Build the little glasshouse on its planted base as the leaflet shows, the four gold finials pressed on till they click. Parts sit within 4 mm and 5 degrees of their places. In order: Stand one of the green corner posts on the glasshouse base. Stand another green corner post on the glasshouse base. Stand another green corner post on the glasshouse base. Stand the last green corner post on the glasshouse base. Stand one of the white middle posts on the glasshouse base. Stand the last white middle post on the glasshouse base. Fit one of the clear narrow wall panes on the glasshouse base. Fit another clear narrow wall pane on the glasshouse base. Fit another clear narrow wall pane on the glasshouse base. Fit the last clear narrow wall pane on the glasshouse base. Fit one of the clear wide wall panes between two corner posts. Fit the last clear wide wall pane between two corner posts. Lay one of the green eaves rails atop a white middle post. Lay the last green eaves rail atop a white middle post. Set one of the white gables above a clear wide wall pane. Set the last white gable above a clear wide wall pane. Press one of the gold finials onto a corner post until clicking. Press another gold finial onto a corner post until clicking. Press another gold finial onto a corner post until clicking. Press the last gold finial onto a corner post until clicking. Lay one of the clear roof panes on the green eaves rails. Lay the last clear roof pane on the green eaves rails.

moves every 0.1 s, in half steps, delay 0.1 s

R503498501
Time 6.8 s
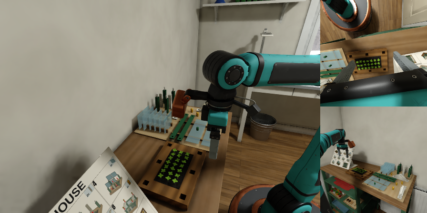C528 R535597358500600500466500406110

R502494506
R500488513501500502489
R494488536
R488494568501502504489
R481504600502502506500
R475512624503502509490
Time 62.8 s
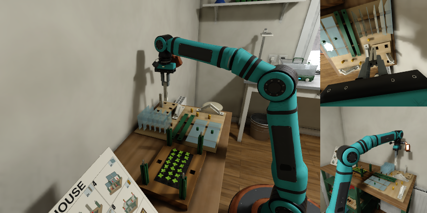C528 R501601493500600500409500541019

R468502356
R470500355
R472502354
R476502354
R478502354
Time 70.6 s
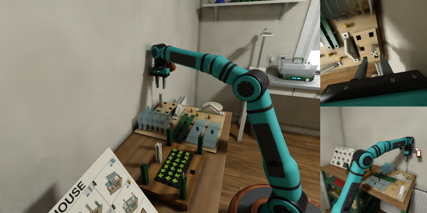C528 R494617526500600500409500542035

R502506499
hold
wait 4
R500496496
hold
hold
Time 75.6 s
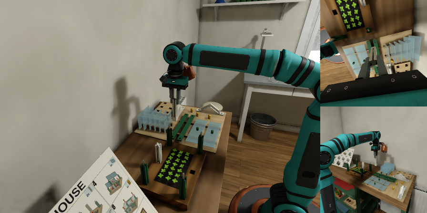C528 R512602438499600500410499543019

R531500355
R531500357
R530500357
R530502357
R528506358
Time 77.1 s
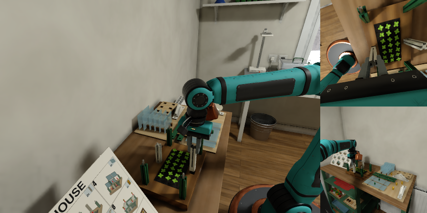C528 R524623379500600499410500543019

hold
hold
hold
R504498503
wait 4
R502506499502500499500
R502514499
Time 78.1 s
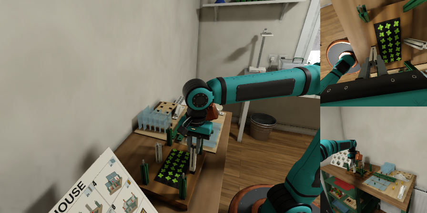C528 R524623380500600499410500543019

R502524499
R502528499
R503532501
R503536501
R503530501
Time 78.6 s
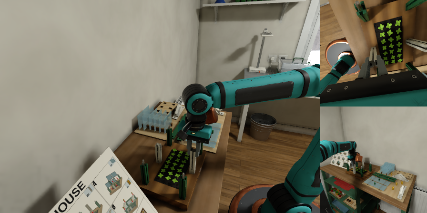C528 R524628380500600500410500543019

R502522499
hold
hold
hold
R503498501
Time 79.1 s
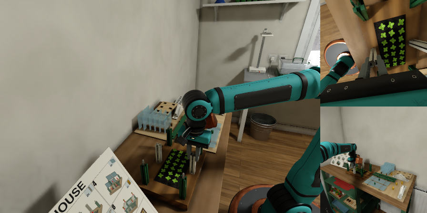C528 R524632379500600500410500543019

hold
hold
R503498501500500500513
hold
hold
hold
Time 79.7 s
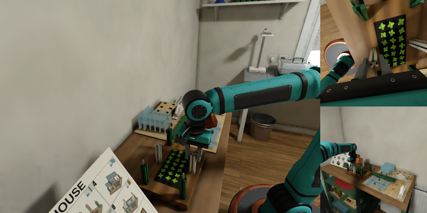C528 R524632380500600500410500543032

R502492499
R502480499
R501460502
R501436506
R502432528500500500496
R501444562
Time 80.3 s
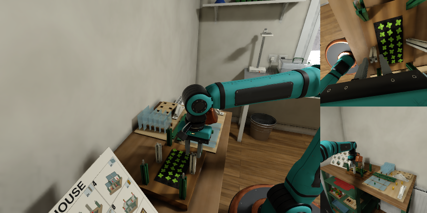C528 R524626380500600500410500543032

R499466596500500500493
R498484621
R495494633500498500497
R490500638
R484500640
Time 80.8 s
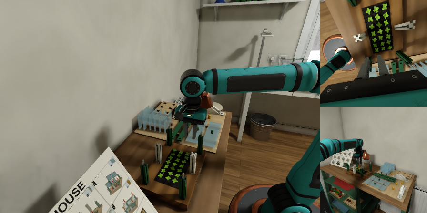C528 R523620400500600499409501542022

R478502638
R475500637502500499496
R469500635
R465500635
R458502634503498501500
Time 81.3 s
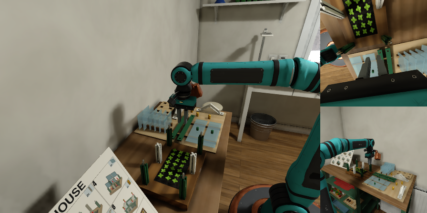C528 R518620428501600499409501542018

R453502632
R449502629
R446502623
R448502613500500500500
R457508590
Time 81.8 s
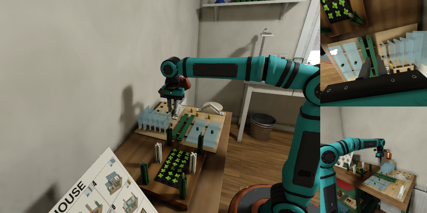C528 R508621454500600500409501541018

R473516558
R487518530
R498512510
hold
hold
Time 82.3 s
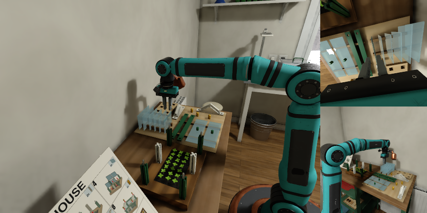C528 R503624465501600499409501541018

hold
hold
hold
R501498497
R500498496
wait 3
R502498499
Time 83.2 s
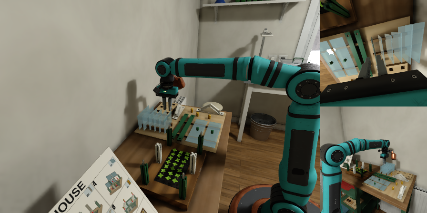C528 R503624464501600499409501541018

hold
R502500499
R502506499
R503518501
R503538501501500502500
R503554503
R503558501
R503552501
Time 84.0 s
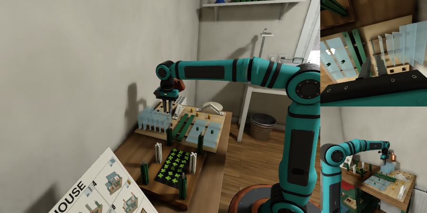C528 R503629465500600500409500541018

R502538499
R501526497
R501514497
hold
hold
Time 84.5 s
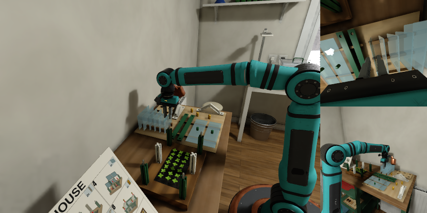C528 R503638465500600500409500541018

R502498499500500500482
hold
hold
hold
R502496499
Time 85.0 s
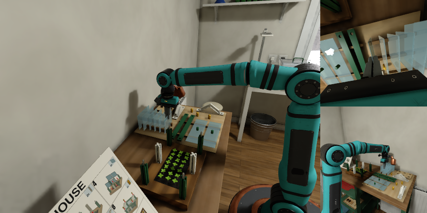C528 R503638465500600500409500541002

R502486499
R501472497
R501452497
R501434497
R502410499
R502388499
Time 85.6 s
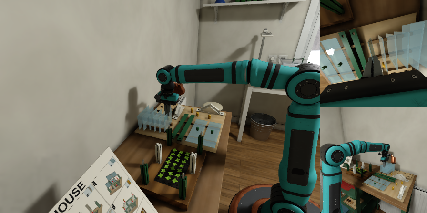C528 R503634465500600500409500541002

R502372495
R504366485
R506374460
R511390432
R517424400
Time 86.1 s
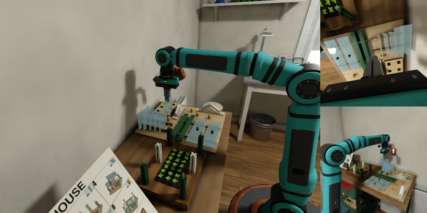C528 R503611464500600500409500541002

R522454378
R522480365500502500500
R522490360
R521494358
R523494359
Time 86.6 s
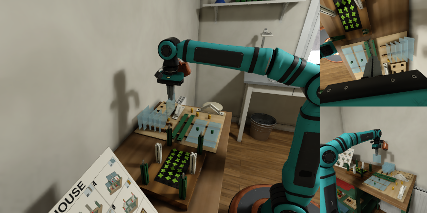C528 R507598440500600501409500542002

R523494359
R523494359
R523494359
R523496359
R523494361
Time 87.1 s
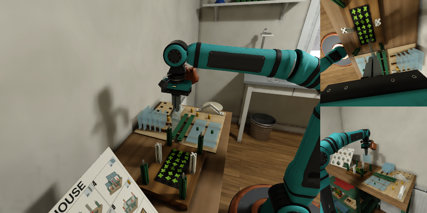C528 R511597411500600501409500542002

R523496361498502501500
R523494359
R523494361
R521496368
R518500385
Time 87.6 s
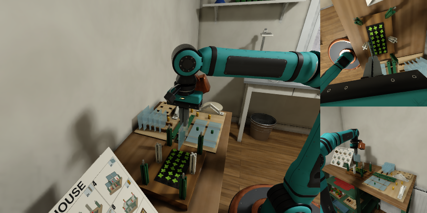C528 R515596383499600501410499543002

R513510416
R509518449
R505516478
hold
hold
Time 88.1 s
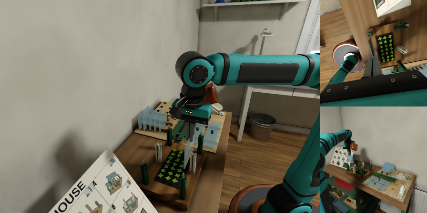C528 R517599366500600500410500543002

hold
hold
hold
R503498501
R504498503
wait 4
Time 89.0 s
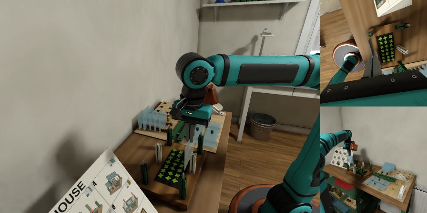C528 R518599367500600500410500543002

R500506500
R499514498502500499500
R499528498
R501536497
R502544499
R503550501
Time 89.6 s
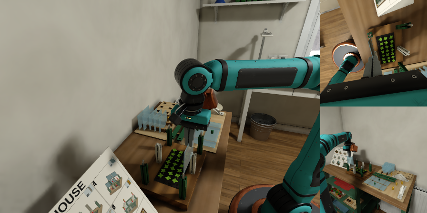C528 R517604366500600501410500543002

R503560501
R503570501
R502578499
R502582499
R502576499
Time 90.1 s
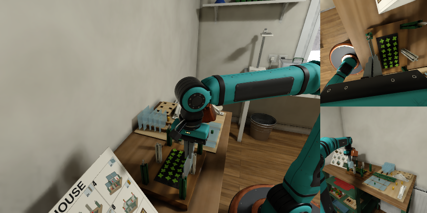C528 R517618366500600501410500543002

R503566501
R503546501500500500500
R503528501
R503512501
hold
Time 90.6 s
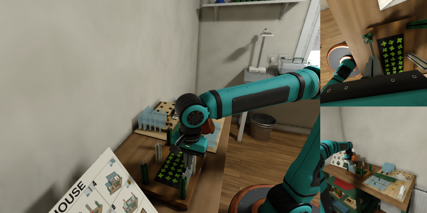C528 R517629366500600501410500543002

hold
R502500499500500500513
hold
hold
hold
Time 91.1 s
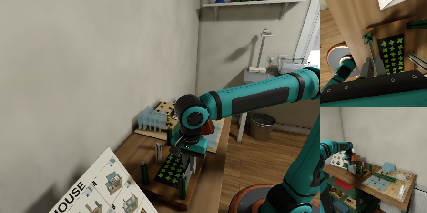C528 R517630366500600501410500543015

R503494501
R503484501
R504470503
R502446508
R499430521
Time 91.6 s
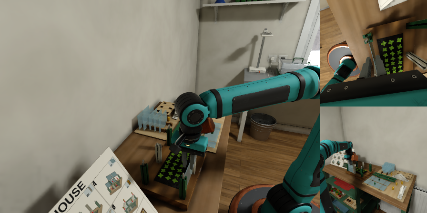C528 R517627366500600501410500543015

R491436555
R482458593
R477480622
R473492637
R472494642500498500500
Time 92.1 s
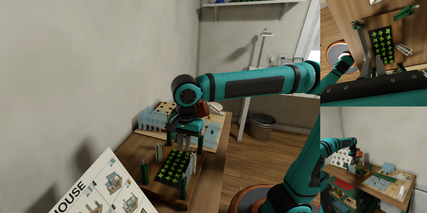C528 R514618381501600500410500543015

R473496644
R473498643
R472498643
R472498643
R471498643
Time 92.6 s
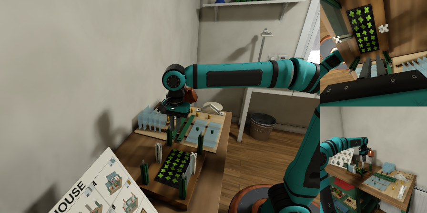C528 R509617407501600500409501542015

R472498645501500502500
R472498645
R472498645
R471496643500500500503
R473498642
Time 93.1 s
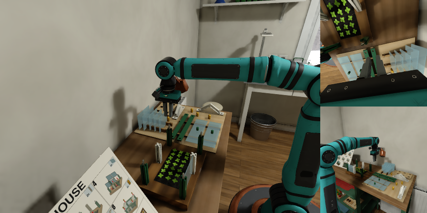C528 R502617439500600499409500542015

R474500640
R477514627
R479530608503498501500
R487540572
R493540538
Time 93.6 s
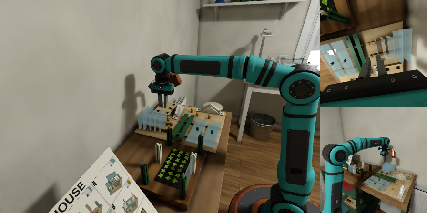C528 R497620465500600499409501541018

R499526513
R501512502
hold
hold
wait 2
R501498497
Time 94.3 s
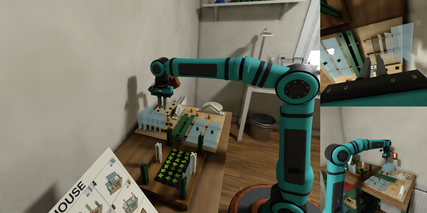C528 R496624469500600500409500541018

R500496496
hold
R500496496
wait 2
R501508497
R501518497500502500500
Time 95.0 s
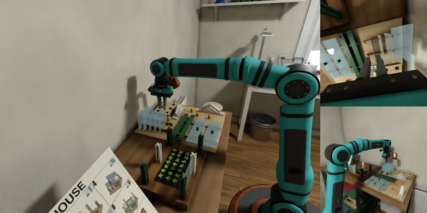C528 R496624468500600500409500541018

R501538497
R501554497
R502558499
R502550499
R502536499
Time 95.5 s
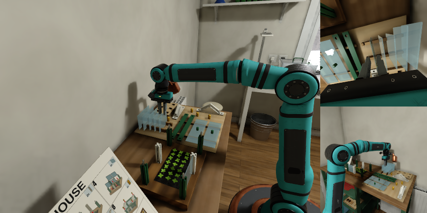C528 R496632468500600500409500542018

R501524497
R503514497
hold
R502500499
R502498499500500500482
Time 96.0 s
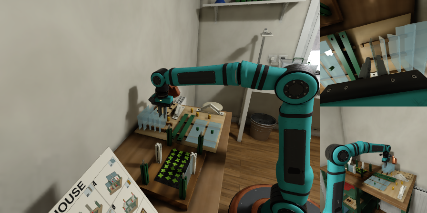C528 R496638468500600500409500542018

hold
hold
hold
R502494499
R502484499
R501470497
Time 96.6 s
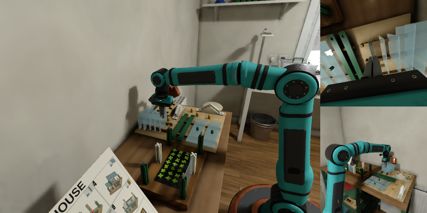C528 R496638468500600500409500542002

R501452493
R499440483
R494436452
R489438419
R486442388
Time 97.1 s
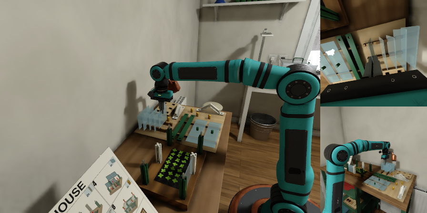C528 R496629466500600500409500542002

R483440371
R482438365
R482436365
R483438364498502501500
R482438363
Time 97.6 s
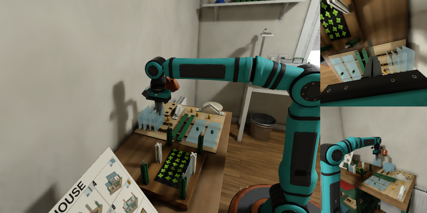C528 R491616439500600500409500542002

R482438363
R482438363
R482440365
R482438365
R482438365
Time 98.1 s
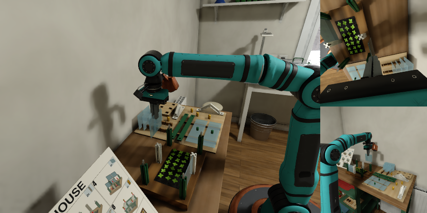C528 R488604411500600500410500543002

R483442366
R483458375
R486480391
R491506425
R495522458
